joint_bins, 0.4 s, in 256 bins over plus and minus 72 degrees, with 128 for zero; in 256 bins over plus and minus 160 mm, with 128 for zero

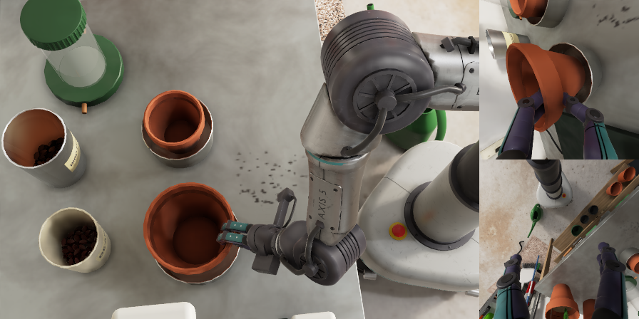R joints 148 -5 58 109 -31 -53 -16, 223 37 1192, 0 0 -100, 0 100 0, 83, tips 0 -50 96, 8 49 97, -8 49 97. L joints 105 34 -42 104 -41 62 32, 263 485 1008, 66 27 -70, -67 -21 -71, 0, tips 0 5 95, 8 -5 97, -8 -5 96. Torso joints 504. Camera 136 575 1767, 23 -23 -95, -77 -64 -4

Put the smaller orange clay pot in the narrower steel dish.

128 128 128 128 128 128 128 255 128 128 128 128 128 128 128 128 128 120 131 135 121 132 127 125 0 128 132 132 128 124 132 128 124 131 128
